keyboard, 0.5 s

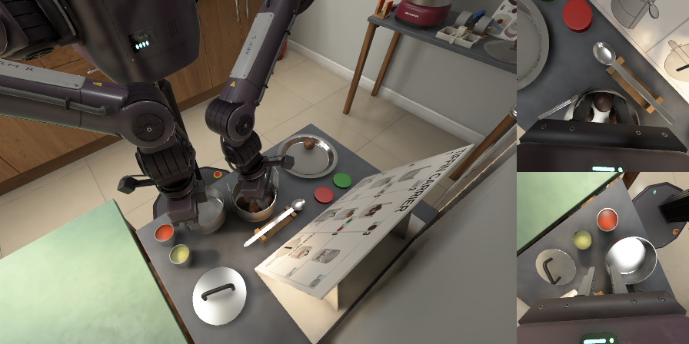R -158 501 268, 0 100 0, -20 0 98, 26. L 9 585 364, 26 96 -5, -21 1 -98, 39. Camera 612, -2 78 62, 100 3 0

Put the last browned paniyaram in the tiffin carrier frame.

L> a2 r70
